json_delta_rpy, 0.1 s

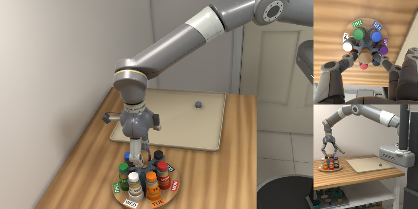R 737 264 140, 0 -1 -100, -20 -98 1, 45, tips 0 -36 176, 30 119 162, 0 32 178, -30 122 160. Camera 650 1054 864, 3 -82 -57, -100 2 -8

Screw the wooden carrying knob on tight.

{"arm": {"grip": 0.24, "thumb": {"thumb_x": 0.0, "thumb_y": 1.4, "thumb_z": 0.0}, "middle": {"middle_x": 0.0, "middle_y": -2.4, "middle_z": 0.0}}}
